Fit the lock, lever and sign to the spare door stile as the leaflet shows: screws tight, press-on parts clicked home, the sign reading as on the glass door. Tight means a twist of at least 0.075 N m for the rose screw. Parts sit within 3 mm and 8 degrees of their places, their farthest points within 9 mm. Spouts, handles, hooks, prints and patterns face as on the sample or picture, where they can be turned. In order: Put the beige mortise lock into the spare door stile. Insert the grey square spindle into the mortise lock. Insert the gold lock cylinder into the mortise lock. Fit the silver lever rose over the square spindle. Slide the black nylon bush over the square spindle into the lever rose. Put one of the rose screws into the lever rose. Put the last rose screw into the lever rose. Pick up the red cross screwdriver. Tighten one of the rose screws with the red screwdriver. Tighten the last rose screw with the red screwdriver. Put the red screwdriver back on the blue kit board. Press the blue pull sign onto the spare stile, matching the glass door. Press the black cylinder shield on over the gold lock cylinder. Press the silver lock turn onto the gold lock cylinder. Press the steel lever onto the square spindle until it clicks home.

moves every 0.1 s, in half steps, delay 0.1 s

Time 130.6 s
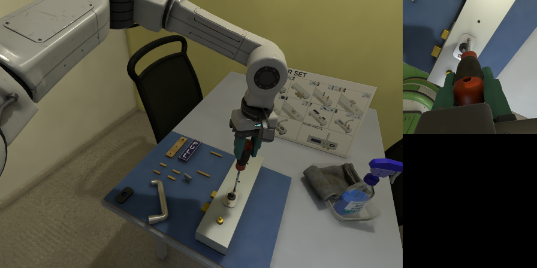C540 R537604350500600500598500518032e461522373

R494508502500618500500e492520507
R494508502500622500500e492522507
R496508502500624500500e494524506
R496508502500624500500e492522507
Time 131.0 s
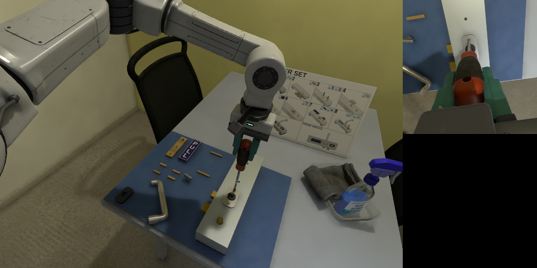C540 R536604350500600500579500439032e459526374

R496508504500624500500e492522507
R496508504500624500500e496520504
R498508506500624500500e496520504
R498508506500624500500e496522504
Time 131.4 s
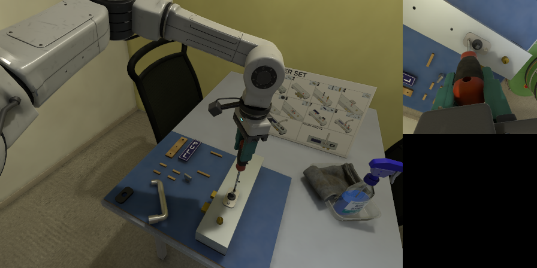C540 R536604351500600500501500400032e458529375

R500508506500624500500e496520504
R502508504500624500500e500516502
R502508504500624500500e500516502
R502508502500624500500e502520502
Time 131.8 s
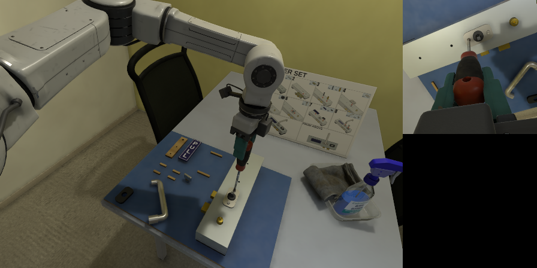C540 R536604352500600500416500446032e458532375

R504508502500624500500e502518502
R504508500500624500500e500516502
R504508500500624500500e500518502
R504508498500624500500e500518502
